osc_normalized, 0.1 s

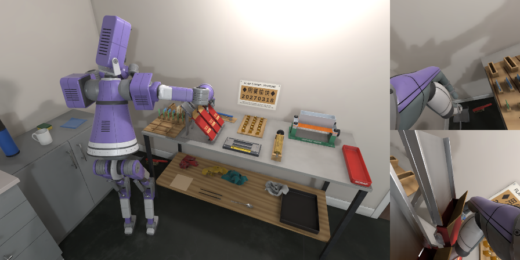R 399 -572 140, -3 -10 -99, 93 -35 1, 79, tips 15 1 124, 24 94 126, 6 94 125, -10 43 56. L 483 -44 260, 0 0 -100, -100 0 0, 5, tips 15 -32 124, 16 -61 125, 6 -44 74, -10 -40 66. Base. Camera -1059 -520 881, 84 4 -54, 4 -100 -1

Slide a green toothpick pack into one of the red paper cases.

[0.000, 0.000, 0.000, 0.000, 0.000, 0.000, -0.83, 0.000, 0.000, 0.000, 0.000, 0.000, 0.000, 0.000, 0.000, 0.000, 0.000, -0.007, 0.014, 0.000, 0.000, 0.000, 0.000, 0.000, 0.000, 0.88, 0.000, 0.000, 0.000, 0.000, 0.000, 0.000, 0.000, 0.000, 0.000, 0.000, 0.000, 0.000, 0.000, 0.000, 0.000]
